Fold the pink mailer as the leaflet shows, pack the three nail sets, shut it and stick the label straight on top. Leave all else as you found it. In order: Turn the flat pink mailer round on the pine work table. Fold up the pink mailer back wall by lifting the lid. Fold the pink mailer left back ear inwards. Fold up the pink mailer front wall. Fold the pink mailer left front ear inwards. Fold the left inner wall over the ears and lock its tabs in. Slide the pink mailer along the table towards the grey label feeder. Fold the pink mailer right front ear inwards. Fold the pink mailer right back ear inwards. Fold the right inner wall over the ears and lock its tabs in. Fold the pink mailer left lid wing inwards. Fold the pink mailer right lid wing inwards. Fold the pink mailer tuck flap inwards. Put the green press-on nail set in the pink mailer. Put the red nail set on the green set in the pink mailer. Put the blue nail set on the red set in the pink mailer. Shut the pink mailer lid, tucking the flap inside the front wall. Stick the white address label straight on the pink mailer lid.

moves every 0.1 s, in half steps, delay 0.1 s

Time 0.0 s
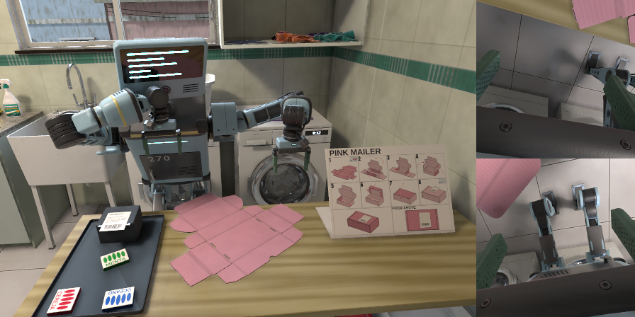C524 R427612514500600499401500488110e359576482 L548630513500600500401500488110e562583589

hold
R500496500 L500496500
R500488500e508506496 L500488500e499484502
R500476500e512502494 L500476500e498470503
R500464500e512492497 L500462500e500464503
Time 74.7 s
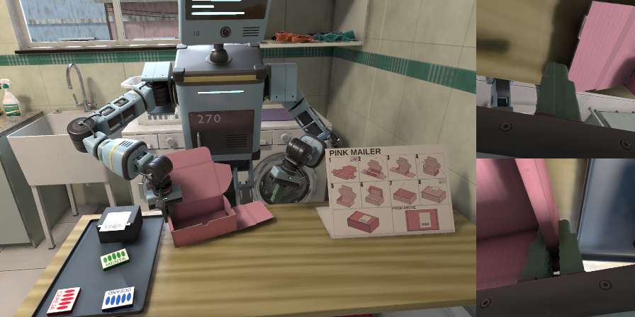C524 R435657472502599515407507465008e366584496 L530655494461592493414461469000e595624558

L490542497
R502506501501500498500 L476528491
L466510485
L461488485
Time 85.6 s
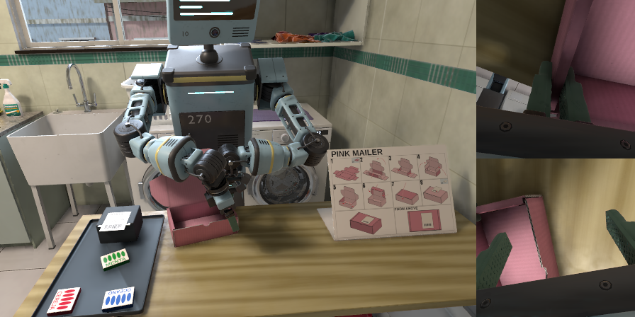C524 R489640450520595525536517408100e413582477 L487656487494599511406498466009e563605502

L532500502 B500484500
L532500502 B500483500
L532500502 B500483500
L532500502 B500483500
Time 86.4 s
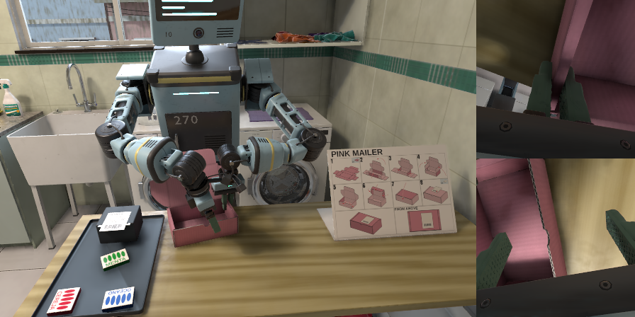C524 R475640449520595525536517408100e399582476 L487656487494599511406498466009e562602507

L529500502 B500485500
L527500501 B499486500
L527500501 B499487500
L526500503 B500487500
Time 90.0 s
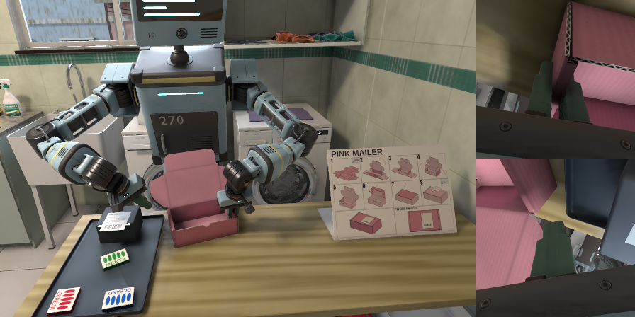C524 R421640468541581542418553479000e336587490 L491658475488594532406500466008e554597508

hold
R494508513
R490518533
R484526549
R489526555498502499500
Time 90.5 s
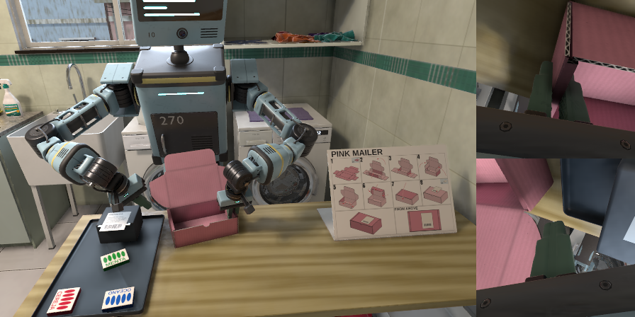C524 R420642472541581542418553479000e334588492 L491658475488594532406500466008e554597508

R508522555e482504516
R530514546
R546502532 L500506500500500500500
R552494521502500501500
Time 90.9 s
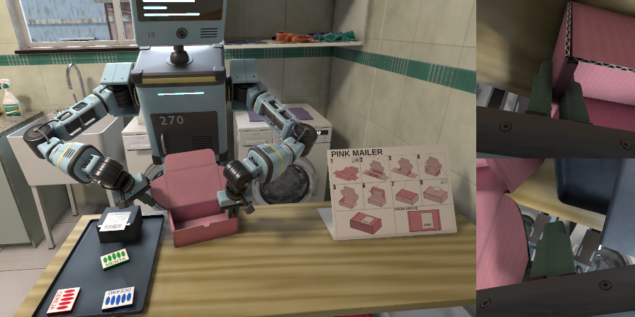C524 R421647483542581541418553479000e330589495 L491658475488594532406500466008e554597508

R534486496503498502500
R514482473506496502500
R501476447509496505500
R501470434513494506500
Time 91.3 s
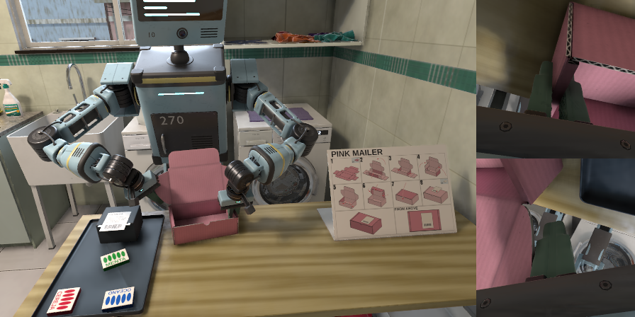C524 R428645483540581543417552480000e335590491 L492658475487594532405498468008e555597509

R520462439516492512500
R542462460518490519500
R558462488516488528500
R562466516514488534500
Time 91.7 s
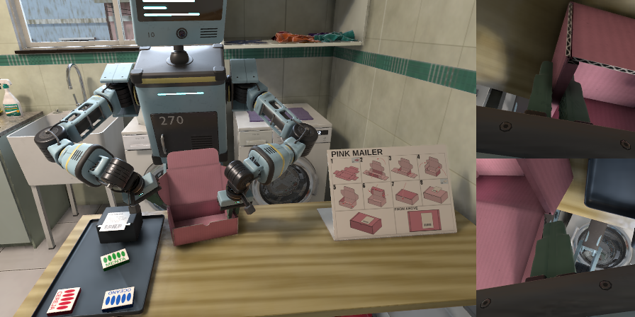C524 R431638472530578554413546481000e349587483 L491658474486594532406498466008e555597509

R554474541511488534500e590472470 L501506506
R542488554508488532500
R527506560504490524500
R512518558502494517500
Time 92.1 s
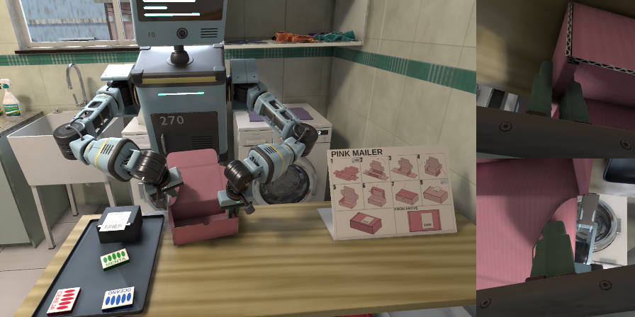C524 R442633478506578562406525476000e368582476 L491658475488594532405499467008e555597508

R500524548500496510500
R494522533501498506500
R495514519
R499506507500500500500
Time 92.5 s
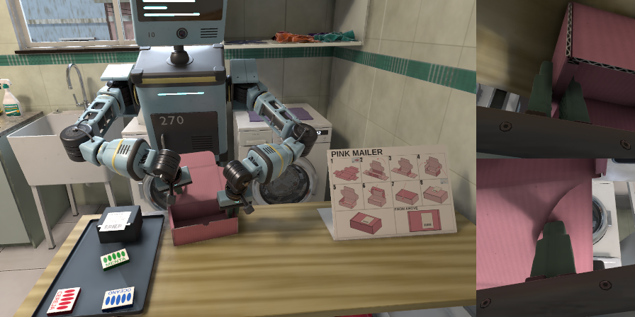C524 R443638488496578562405517473000e371584476 L491658475489594532405500468008e554597508

hold
hold
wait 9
R502498497
R511488480
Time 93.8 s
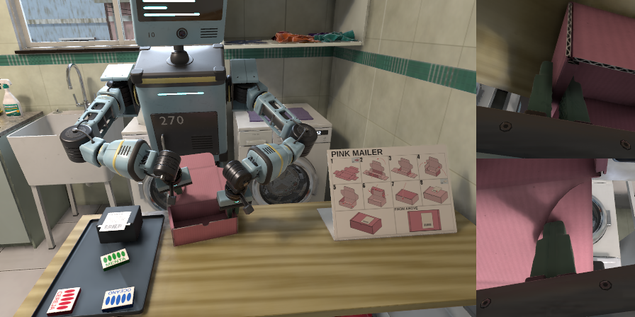C524 R443638489496578562405517473000e371585477 L491658475489594532405500468008e554597508

R521476461
R530466442
R532464431498498499535e554468489
R529468428495492493500e552466493
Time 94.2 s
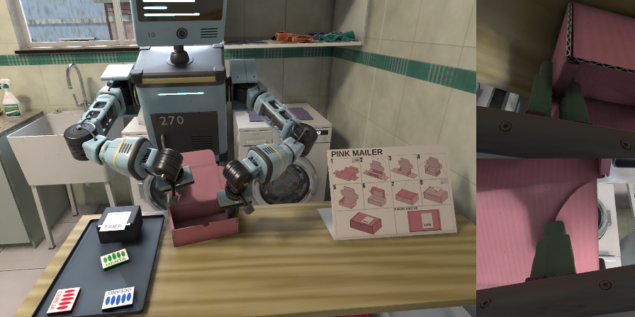C524 R446634482496578562405517473000e376582475 L491658475489594532406500467008e554597508

R521478435492484488500
R511494450486474479500
R504508463481466472500
R501516470478460467500
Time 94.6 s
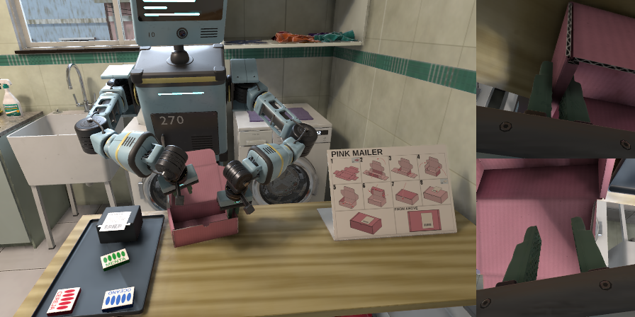C524 R451629469496582557411523461035e385577474 L491658475489594532406500467008e554597508

R500518474475458464500
R500520474475456464500
R501518476476456466500e469502501
R501518476476456466500
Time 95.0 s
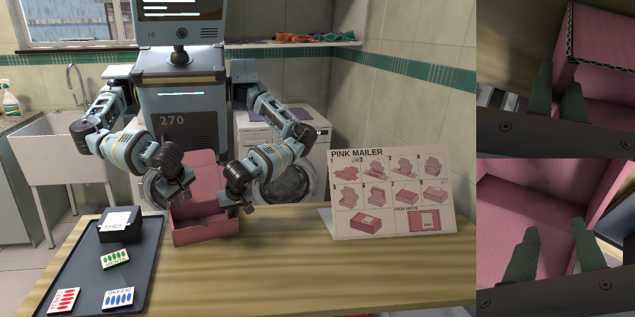C524 R451633463503591542435534432035e380578474 L491658475489594532406500467008e554597508

R503518474476456466500
R507518475476456469500
R511518476474454472500
R516518477473450476500
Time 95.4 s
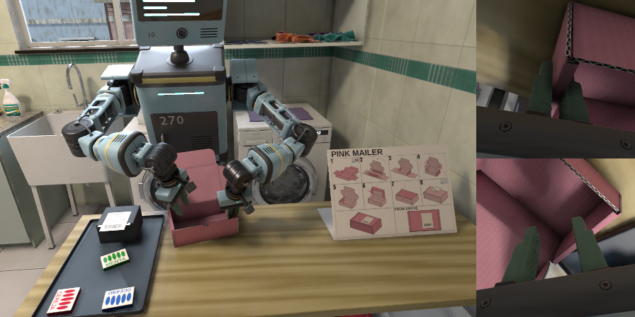C524 R452637458514595529470532410035e374580475 L491658475489594532406500467008e554597508

R519518477472450480500
R520516478472452483500e503500500
R522514479471452485500e503498500
R518512481474460487500e503502500
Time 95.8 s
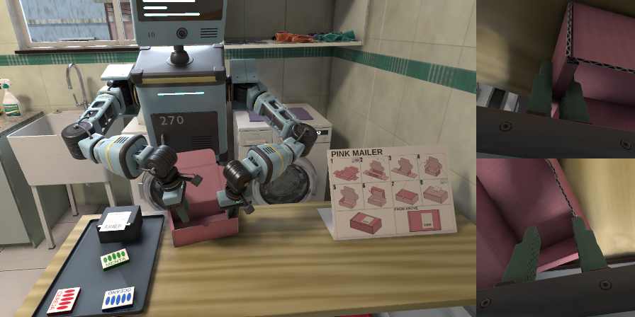C524 R456640453520597516509515402035e374582475 L491658475489594532406500467008e554597508

R514510486482470491500e502504501
R506506492491484495500
R502502497497494498500
hold
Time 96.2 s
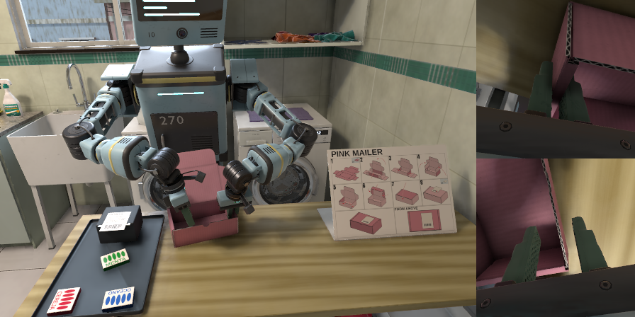C524 R459642450524597508533500406035e374582476 L491658475489594532406500467008e554597508

hold
L500500500
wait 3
R500512500 L500500500500500500522
R500526500 L500496500
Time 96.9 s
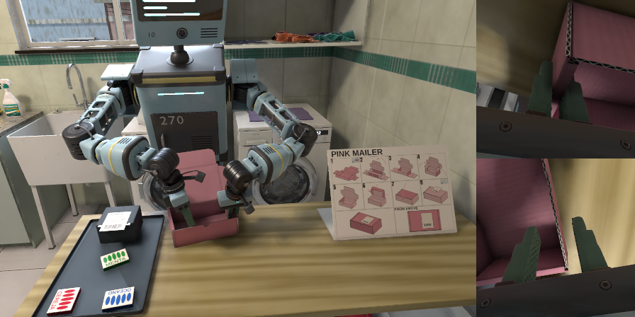C524 R459642450524597508533500406035e374582476 L491658475489594532406500466008e554597508

R500538503 L501478496
R500544503 L505454494496502502500
R500548500500502500500 L511434496491500505500
R500550500 L517430501486498514470
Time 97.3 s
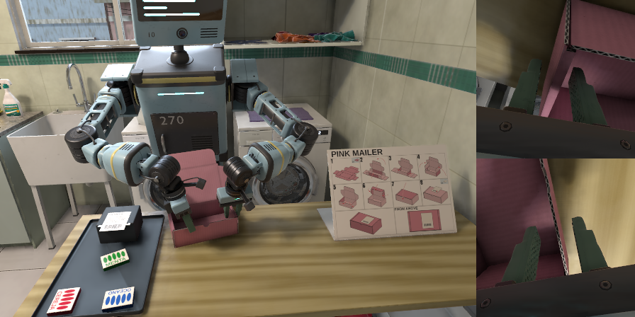C524 R459649450525597509533500406035e375586477 L491653474488594531406499467030e555595508

R500542500 L525440510479494529500
R500532500500500500465 L534458525475492544500
R500516500 L538472535472492552500
L535480543471492556500
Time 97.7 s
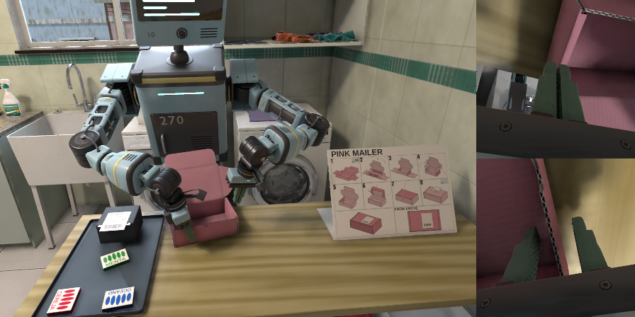C524 R459658450525597509533500405035e376591478 L497640476469594516409476465000e569590521

L521490555475492557500
L505502565481492553500
R500504500 L495510565487494546500
R500508500 L491512554493496535500
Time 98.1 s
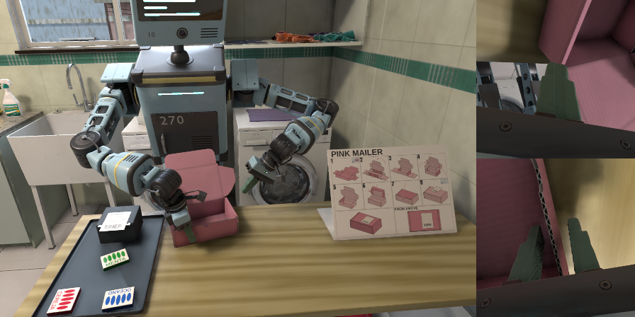C524 R459659450525597508533500405019e376591478 L501638488434575497429437469000e584582549

L494510531497498520500
L497504510
hold
hold
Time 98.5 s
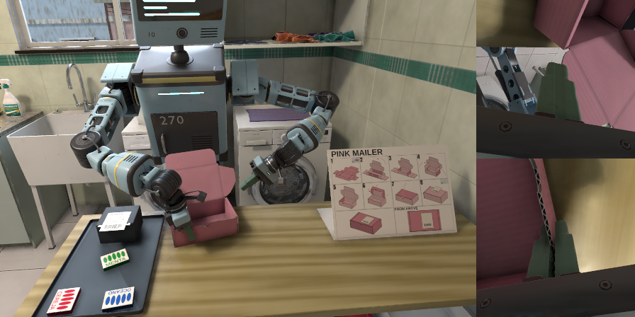C524 R459659450525597508533500405002e376591478 L500640495423563493441425470000e586579557

L496510515
L491520531
L484528543
L475528547500502500500
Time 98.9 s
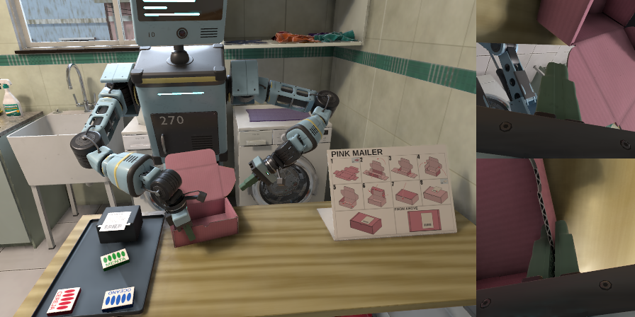C524 R459659450525597508533500405002e376591478 L499642499423563493441425470000e586578558

L460522535
L446512513e491530480
L444500494
L454492481501500498500
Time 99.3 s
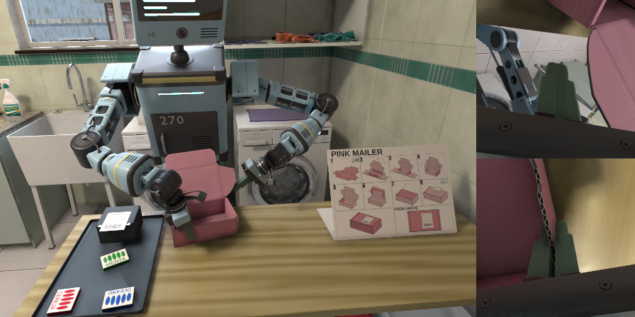C524 R459659450525597508533500405002e376591478 L491647506423563494441425471000e585582557

L487488477507502495500
L521482471511506493500
L540476460516508487500
L539472451523512480500
